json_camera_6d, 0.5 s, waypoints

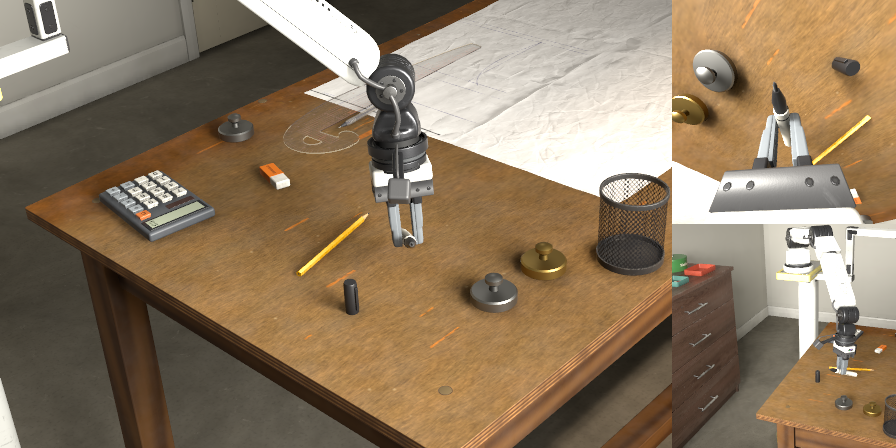R 85 12 1341, 12 91 40, -99 14 -2, 13. Camera 777, -8 -85 -51
{"arm": {"position": [0.085, 0.012, 1.341], "rotation": [0.077, 0.393, -0.916, -0.990, 0.142, -0.022], "gripper": 0.013}}

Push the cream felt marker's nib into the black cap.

{"arm": {"position": [0.085, 0.000, 1.319], "rotation": [0.071, 0.044, -0.997, -0.982, 0.176, -0.062], "gripper": 0.000}}
